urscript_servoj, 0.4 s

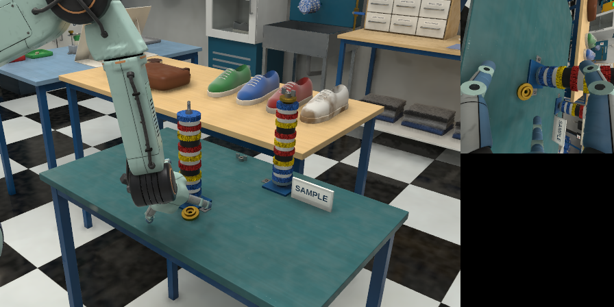R joints 51 51 114 86 62 -124, 401 -220 72, 66 50 -56, 74 -31 60, 142, tips 0 -81 147, 71 41 147, -70 41 147. Torso joints 279. Base. Camera -248 -930 612, 70 58 -41, 65 -76 2
servoj([0.8944, 0.8886, 1.9846, 1.5065, 1.0892, -2.1676])
rq_move(0)
set_thumb([0.000, -0.081, 0.147])
set_index([0.071, 0.041, 0.147])
set_middle([-0.070, 0.041, 0.147])
set_torso([0.279])
set_base([0.000, 0.000, 0.0000])

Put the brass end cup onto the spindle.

rq_move(35)
set_thumb([0.000, -0.059, 0.153])
set_index([0.054, 0.032, 0.152])
set_middle([-0.065, 0.038, 0.148])
